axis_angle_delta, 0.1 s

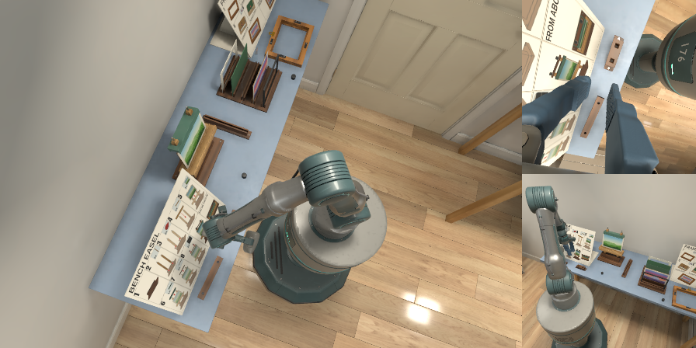R 413 51 143, -8 -16 -98, -94 33 3, 30. Base. Camera 427 320 1525, -10 -33 -94, -99 5 9

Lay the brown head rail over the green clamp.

position: 0.2 0.8 -0.4; rotation: 0.85 -0.26 -0.45 1.1
